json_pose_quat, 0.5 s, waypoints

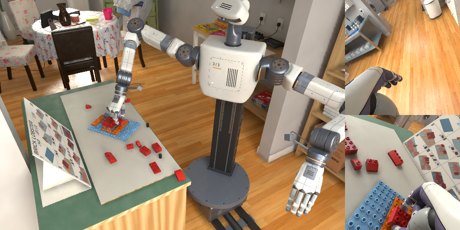R 385 -462 65, 0 0 -100, 100 3 0, 15, tips 15 26 124, 15 67 125, 7 45 63, -10 43 56, -22 42 51. L 565 395 127, 0 0 -100, -98 17 0, 96, tips 15 12 123, 21 -106 124, 4 -106 125, -13 -107 122, -28 -104 102. Base. Camera 1258 263 888, -73 -35 -58, -43 90 -1
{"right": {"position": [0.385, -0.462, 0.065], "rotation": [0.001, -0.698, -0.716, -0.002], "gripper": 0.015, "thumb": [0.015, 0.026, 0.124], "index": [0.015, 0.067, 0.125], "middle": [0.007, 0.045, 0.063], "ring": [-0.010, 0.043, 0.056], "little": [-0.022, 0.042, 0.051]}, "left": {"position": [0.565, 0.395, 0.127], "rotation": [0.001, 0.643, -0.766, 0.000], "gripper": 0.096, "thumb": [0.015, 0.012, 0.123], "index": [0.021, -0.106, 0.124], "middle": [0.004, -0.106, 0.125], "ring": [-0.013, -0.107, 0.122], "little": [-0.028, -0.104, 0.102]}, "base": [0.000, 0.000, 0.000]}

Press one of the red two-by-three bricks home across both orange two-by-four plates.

{"right": {"position": [0.385, -0.464, 0.049], "rotation": [-0.001, -0.698, -0.716, -0.004], "gripper": 0.000, "thumb": [0.016, 0.044, 0.120], "index": [0.017, 0.050, 0.120], "ring": [-0.011, 0.044, 0.055]}}
